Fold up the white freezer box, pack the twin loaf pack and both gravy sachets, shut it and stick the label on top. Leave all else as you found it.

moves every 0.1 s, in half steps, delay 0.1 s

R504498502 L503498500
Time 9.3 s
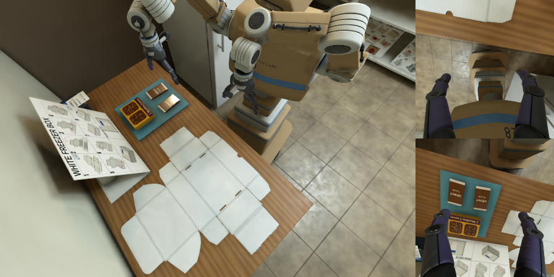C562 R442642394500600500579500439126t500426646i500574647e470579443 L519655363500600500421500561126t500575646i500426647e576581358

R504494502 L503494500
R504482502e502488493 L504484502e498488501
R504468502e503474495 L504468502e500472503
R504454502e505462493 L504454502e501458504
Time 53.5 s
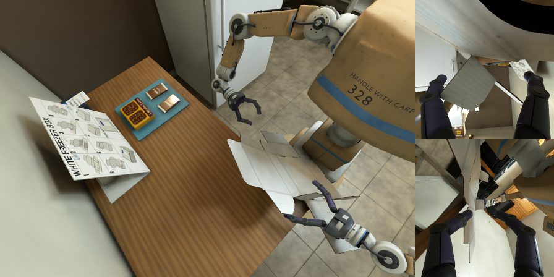C562 R538684365560504420556426538044t500469646i500530646e526623434 L567676274437537568425495434126t500581642i500420642e663622222

R578562542508536478500
R581564542508536478500
R578564542509536480500
R578564542509536480500
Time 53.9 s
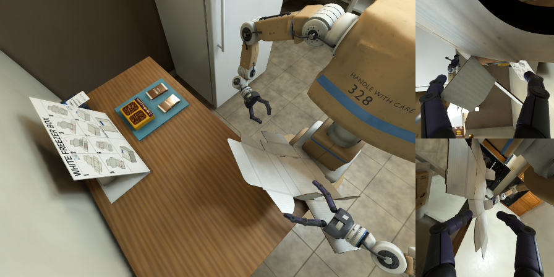C562 R553697373539502408551416520045t500469646i500530646e539634442 L567676274437537568425495434126t500581642i500420642e662622222

R579562539509534480500
R573564533508532481500
R555566517506526485500 Li500499500
R536566496505520488500
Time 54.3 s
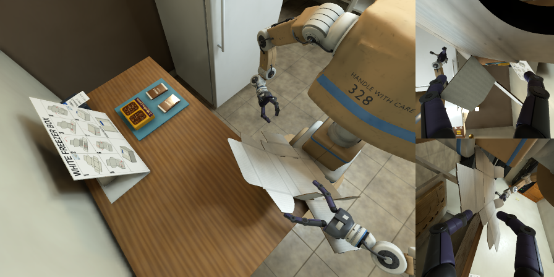C562 R566711380517504402542409504045t500469646i500530646e559646446 L567676274437537568425495434126t500581642i500420642e662622222

R512560477
R496552467502504499500
R490540469
R492528478 Li500501501
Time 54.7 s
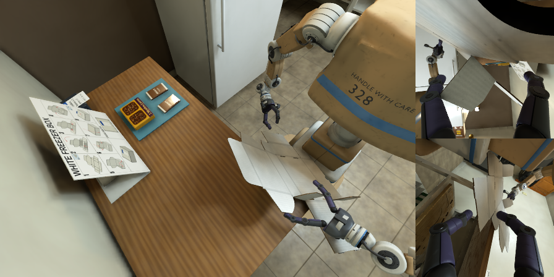C562 R568723376511504401538408500045t500469646i500530646e572657439 L567676274437537568425495434126t500581642i500418642e662622222

hold
R499502496 Li500502501
hold
hold
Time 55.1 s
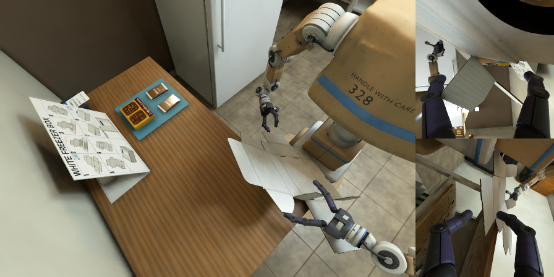C562 R567725374511505401539408500045t500469646i500530646e572660435 L567676274437537568425495434126t500581642i500419643e662622222

hold
hold
R503500503
hold
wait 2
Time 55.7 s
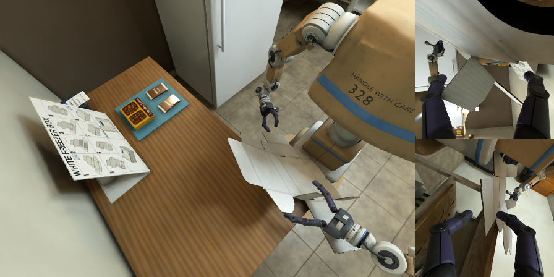C562 R567726374511505401539408500045t500469646i500530646e572660435 L567676274437537568425495434126t500581642i500419643e662622222

R510500490500500503500t500504500i500495500
R516504479501500507500
R524506470499500511500t500504500i500495500
R526506466497500513500t500504500i500496500
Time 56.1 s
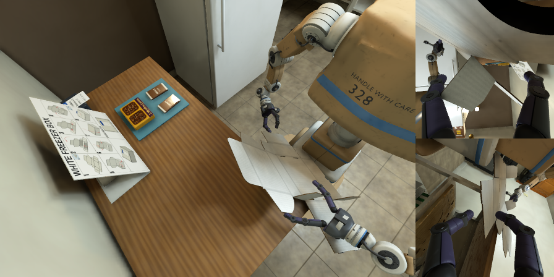C562 R569726372511505401541409500039t500472646i500527646e573661434 L567676274437537568425495434126t500581642i500419643e662622222

R529508463499500514500t500501500
R529508463499498514500t500505499i500492498
R526506468500498513500t500501500i500497500
R520506474500500510500t500506499i500492498
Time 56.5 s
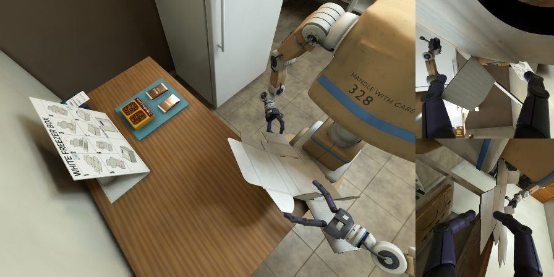C562 R574728365511505401549413501031t500475646i500522646e574663431 L567676274437537568425495434126t500581642i500419643e662622222

R513502487t500500501i500503501 Li500500499
R506500495
hold
Rt500505500i500496500 Li500499500
